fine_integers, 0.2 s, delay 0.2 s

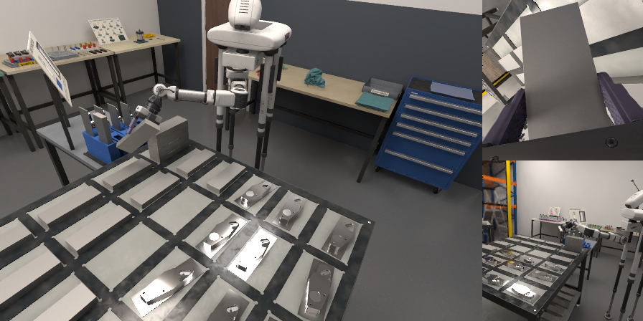R 903 -233 190, 68 -18 -71, -55 50 -66, 75. Base. Camera 1751 502 820, -78 -23 -58, -32 94 6
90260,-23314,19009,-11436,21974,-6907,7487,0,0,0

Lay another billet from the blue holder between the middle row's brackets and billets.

93158,-17991,17640,-14888,20409,-8177,6488,-3,0,0
